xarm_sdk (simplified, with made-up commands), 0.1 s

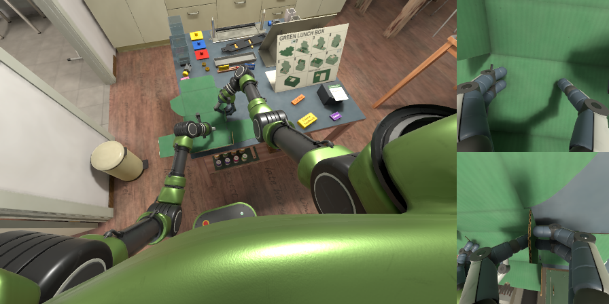R 656 -142 44, -19 19 -96, -6 -98 -18, 0, tips 0 -7 128, 12 8 130, -12 9 130. L 586 -1 22, 44 4 -90, 1 -100 -4, 84, tips 0 50 146, 12 -49 147, -12 -51 146. Base. Camera 90 -16 821, 39 -10 -91, -26 -97 0
right.set_servo_cartesian([655.5, -141.7, 43.9, -169.4, 11.6, -1.3])
right.set_gripper_position(0)
right.move_thumb(0.0, -7.1, 128.1)
right.move_index(11.5, 8.3, 130.2)
right.move_middle(-11.5, 9.1, 130.4)
left.set_servo_cartesian([586.1, -0.9, 21.7, -177.3, -26.1, -0.5])
left.set_gripper_position(563)
left.move_thumb(0.0, 50.5, 145.6)
left.move_index(11.5, -49.2, 146.8)
left.move_middle(-11.5, -51.2, 145.8)
base.move(0.0, 0.0, 0.0)

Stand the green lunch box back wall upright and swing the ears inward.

right.set_servo_cartesian([645.0, -140.6, 49.6, -171.5, -0.3, -1.0])
right.move_thumb(0.0, 10.2, 113.8)
right.move_index(11.5, -6.4, 120.7)
right.move_middle(-11.5, -6.9, 120.1)
left.set_servo_cartesian([585.4, 0.9, 12.1, -176.1, -25.7, -0.9])
left.set_gripper_position(554)
left.move_thumb(0.0, 49.1, 145.9)
left.move_index(11.5, -49.0, 146.8)
left.move_middle(-11.5, -49.9, 146.3)
base.move(0.0, 0.1, 0.0)
